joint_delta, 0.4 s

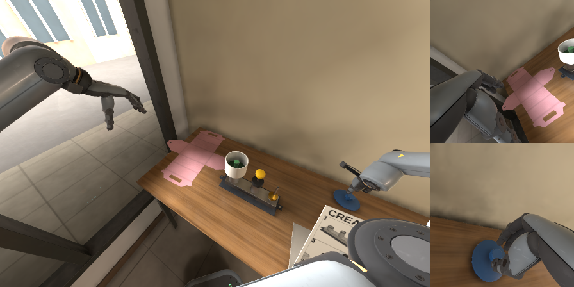R joints 63 116 -113 92 -120 33 -84, 304 -687 919, 0 0 -100, 25 -97 0, 26, tips 17 26 123, 25 68 124, 6 68 124, -13 40 66. L joints 62 69 -36 107 91 -74 6, 603 176 1235, 0 0 -100, -71 70 -1, 96, tips 17 13 122, 29 -106 123, 6 -107 125, -18 -107 121. Torso joints 745. Base. Camera 130 -19 1504, 71 -17 -69, -23 -97 0

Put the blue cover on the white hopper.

R474461480443509449511499t500500500i500500500m500500500r500500500 L498502501502501500500500
